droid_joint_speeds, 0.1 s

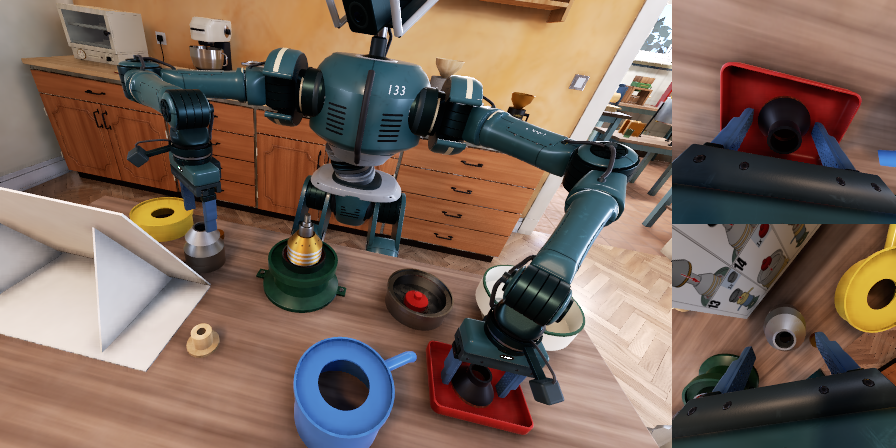R joints 84 68 -83 122 -92 94 -91, 376 -284 128, -1 -2 -100, -57 -82 2, 84. L joints 91 43 -112 79 -85 69 -145, 530 280 18, 0 0 -100, 0 -100 0, 82. Torso joints 319. Base. Camera 852 41 481, -84 -8 -54, -17 98 13

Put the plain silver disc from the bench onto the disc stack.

[-0.25, -0.01, -0.14, -0.02, -0.27, -0.21, -0.01, 0.23, 0.01, 0.00, 0.00, 0.02, -0.01, 0.00, 0.02, 0.26, 0.000, 0.000, 0.000, 0.00]
